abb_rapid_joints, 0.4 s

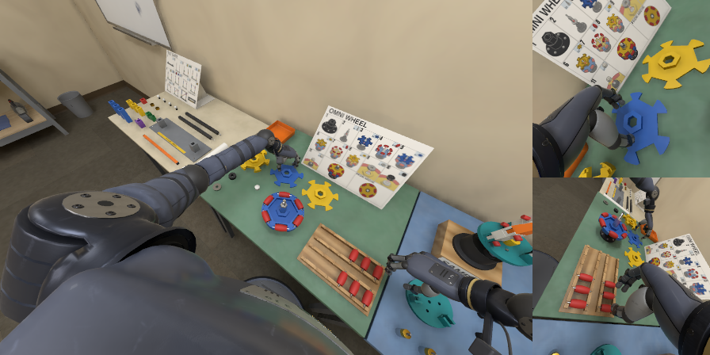R joints 43 87 -75 132 80 -32 -22, 336 -253 977, 0 0 -100, 48 88 0, 30, tips 15 24 124, 24 70 125, 7 69 125, -10 40 66, -21 39 60. L joints 39 27 -40 63 61 -52 -30, 635 199 861, -1 -1 -100, -75 66 0, 61, tips 15 -9 124, 24 -85 126, 6 -85 125, -10 -41 66, -22 -40 59. Torso joints 819. Base. Camera 115 34 1521, 51 28 -81, 47 -88 0
T_ROB_R: MoveAbsJ [43.0,87.2,-75.5,131.6,79.6,-32.2,-22.2], vmax, fine, tool0;
T_ROB_R: g_MoveTo 30.3;
T_ROB_R: Set_thumb [14.7,24.0,124.1];
T_ROB_R: Set_index [23.9,69.5,125.1];
T_ROB_R: Set_middle [6.5,69.1,124.6];
T_ROB_R: Set_ring [-9.8,40.1,65.7];
T_ROB_R: Set_little [-21.4,38.9,59.6];
T_ROB_L: MoveAbsJ [39.1,26.9,-40.0,63.1,60.8,-52.3,-29.8], vmax, fine, tool0;
T_ROB_L: g_MoveTo 61.4;
T_ROB_L: Set_thumb [14.6,-8.7,124.5];
T_ROB_L: Set_index [24.1,-85.2,125.6];
T_ROB_L: Set_middle [6.0,-84.9,125.0];
T_ROB_L: Set_ring [-10.1,-40.5,66.3];
T_ROB_L: Set_little [-21.6,-39.5,59.3];
Set_torso [819.4];
Set_base [0.0,0.0,0.0];

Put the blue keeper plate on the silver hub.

T_ROB_R: g_MoveTo 30.4;
T_ROB_R: Set_thumb [14.9,24.5,124.1];
T_ROB_R: Set_index [23.9,68.9,125.0];
T_ROB_R: Set_middle [6.5,68.9,124.6];
T_ROB_R: Set_little [-21.2,38.9,59.7];
T_ROB_L: MoveAbsJ [38.8,26.5,-40.0,62.1,60.9,-51.2,-30.7], vmax, fine, tool0;
T_ROB_L: g_MoveTo 61.0;
T_ROB_L: Set_thumb [14.7,-8.7,124.5];
T_ROB_L: Set_index [24.0,-85.1,125.2];
T_ROB_L: Set_middle [6.0,-84.4,125.0];
T_ROB_L: Set_ring [-10.1,-40.6,66.5];
T_ROB_L: Set_little [-21.3,-39.5,58.6];
